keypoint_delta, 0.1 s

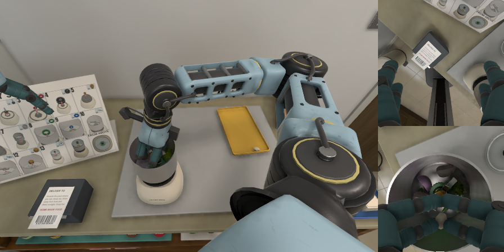R -94 412 296, -19 98 6, 30 0 95, 0, tips 19 -6 108, 19 7 108, -19 10 109, -19 -11 110. L -380 276 279, 0 100 0, 69 0 72, 112, tips 19 66 131, 19 -66 131, -19 -66 131, -19 66 131. Base. Head -46 46. Camera 608, 0 72 69, 100 0 0

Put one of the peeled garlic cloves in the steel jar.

R500501500t500501500i500499499m500496498r500504498 L500500500500500500500500500 B500500500
